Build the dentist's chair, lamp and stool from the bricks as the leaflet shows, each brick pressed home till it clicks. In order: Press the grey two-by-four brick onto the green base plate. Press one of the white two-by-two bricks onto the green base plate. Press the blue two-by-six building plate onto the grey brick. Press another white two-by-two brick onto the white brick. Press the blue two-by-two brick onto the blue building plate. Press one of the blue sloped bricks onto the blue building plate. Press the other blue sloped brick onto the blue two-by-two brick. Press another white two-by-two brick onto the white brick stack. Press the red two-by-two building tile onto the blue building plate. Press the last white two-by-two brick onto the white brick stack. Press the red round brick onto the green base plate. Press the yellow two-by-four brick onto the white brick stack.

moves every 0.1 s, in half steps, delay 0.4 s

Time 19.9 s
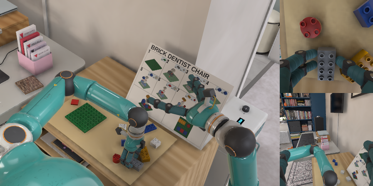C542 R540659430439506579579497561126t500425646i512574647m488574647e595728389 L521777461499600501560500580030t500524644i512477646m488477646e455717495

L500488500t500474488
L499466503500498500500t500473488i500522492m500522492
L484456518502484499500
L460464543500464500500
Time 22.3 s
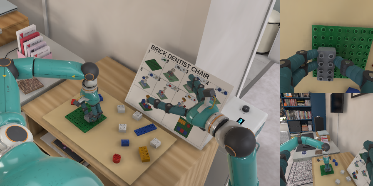C542 R540659430439506579579497561126t500425646i512574647m488574647e595728389 L475771511500600500426500567025t500521644i512479646m488479646e401708496

L498510496499502498500
L500508500
L500508500
hold
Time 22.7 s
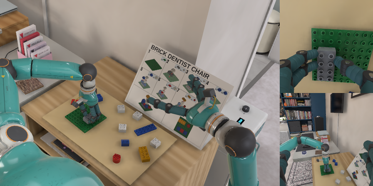C542 R540659430439506579579497561126t500425646i512574647m488574647e595728389 L473773510502600498426503567025t500521644i512479646m488479646e400708496

hold
hold
L499502498500498500500
hold
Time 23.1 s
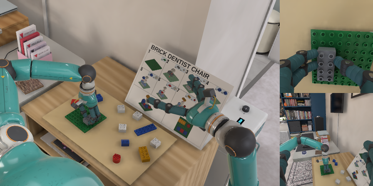C542 R540659430439506579579497561126t500425646i512574647m488574647e595728389 L473774510502600498427503568025t500521644i512479646m488479646e399709496

L499504498
L500508500
L500512500
L500518500
L499524498
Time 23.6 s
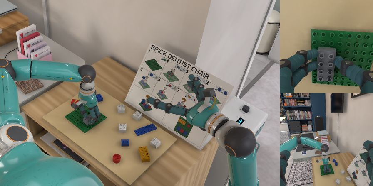C542 R540659430439506579579497561126t500425646i512574647m488574647e595728389 L473775510502600498426503567025t500521644i512479646m488479646e399709496

L500528500
L500532500
hold
hold
